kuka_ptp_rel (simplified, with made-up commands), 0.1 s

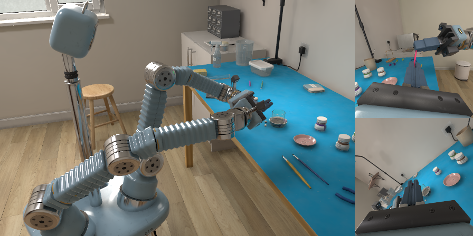R joints -52 63 15 42 59 27 136, 406 498 177, 1 100 0, 79 0 -61, 2. L joints 83 -10 6 111 90 91 42, 352 530 132, 97 -23 7, -20 -93 -30, 4. Torso joints 237. Camera 960 -365 634, -69 57 -45, 65 76 -3

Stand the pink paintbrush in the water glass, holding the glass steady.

R: PTP_REL {A1 0.04, A2 -0.36, A3 0.14, A4 0.50, A5 0.07, A6 -0.19, A7 -0.14}
R: GRIP(0.0)
L: GRIP(0.5)
